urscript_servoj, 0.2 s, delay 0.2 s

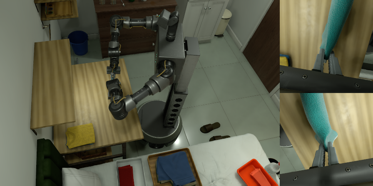R joints 92 0 -117 98 -57 -9 -95, 469 3 916, 11 11 -99, 98 18 13, 9. L joints 78 43 -100 123 -69 -24 85, 432 227 918, 16 -15 -98, -98 -18 -13, 12. Torso joints 825. Base. Camera 255 1177 2429, -1 -57 -82, -100 -5 5
servoj([1.5976, 0.0085, -2.0486, 1.7150, -0.9924, -0.1589, -1.6497]) # right
rq_move(235) # right
servoj([1.3601, 0.7557, -1.7404, 2.1531, -1.1996, -0.4215, 1.4878]) # left
rq_move(227) # left
set_torso([0.825])
set_base([0.000, 0.000, 0.0000])

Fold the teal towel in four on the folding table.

servoj([1.6028, 0.0040, -2.0638, 1.6745, -0.9541, -0.1408, -1.7993]) # right
rq_move(242) # right
servoj([1.3501, 0.7502, -1.7540, 2.2197, -1.2323, -0.4903, 1.6714]) # left
rq_move(238) # left
set_base([0.000, 0.000, -0.0003])
